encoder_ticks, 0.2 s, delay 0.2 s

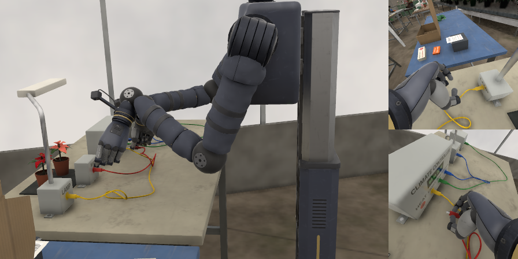R joints 32 33 -53 97 12 -103 140, 532 -256 46, 33 12 -94, -1 -99 -13, 1, tips 18 34 106, 18 57 108, 7 44 66, -9 40 59, -21 40 53. L joints 18 -7 -27 99 -47 -115 112, 517 152 134, 43 5 -90, 13 -99 0, 13, tips 17 -28 106, 17 -67 108, 7 -44 74, -10 -40 66, -21 -40 59. Torso joints 776. Base. Camera 40 1329 571, 15 -95 -27, -99 -15 -4
2414,2424,1446,3147,2184,881,3646,1,18,34,106,18,57,108,7,44,66,-9,40,59,-21,40,53,2255,1963,1737,3178,1514,738,3325,13,17,-28,106,17,-67,108,7,-44,74,-10,-40,66,-21,-40,59,776,0,0,2048

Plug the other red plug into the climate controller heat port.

2430,2400,1430,3091,2182,916,3646,0,18,40,103,20,49,103,7,45,63,-10,41,56,-21,41,52,2253,1963,1737,3177,1514,741,3327,12,17,-28,106,17,-67,108,7,-44,74,-10,-40,66,-22,-40,59,778,0,0,2048
